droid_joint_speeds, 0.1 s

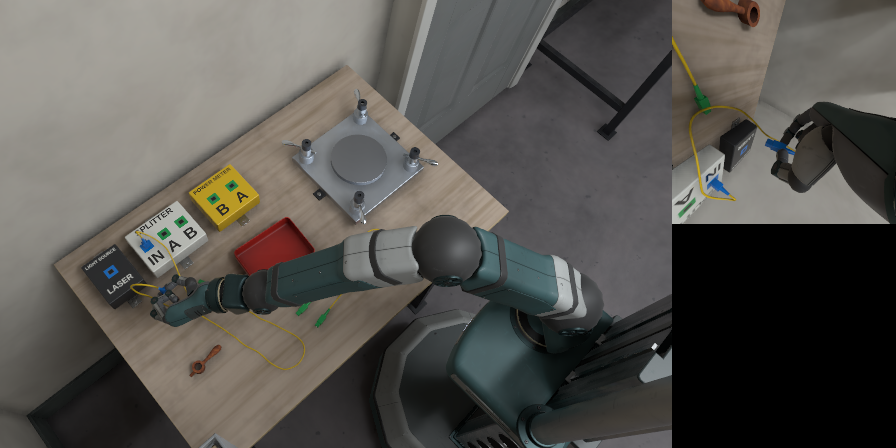R joints -44 46 90 -25 -81, 622 501 125, 92 7 -38, -11 99 -10, 1, tips 16 35 106, 20 57 108, 7 45 62. Torso joints 570. Base. Camera 177 547 1199, 26 -33 -91, -70 -72 6

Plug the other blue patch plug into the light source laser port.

[0.12, 0.51, -1.04, 0.48, 0.02, 1.00, 0.000, 0.000, 0.000, 0.000, 0.000, 0.000, 0.000, 0.000, 0.000, 0.000, 0.000, 0.000, 0.00]
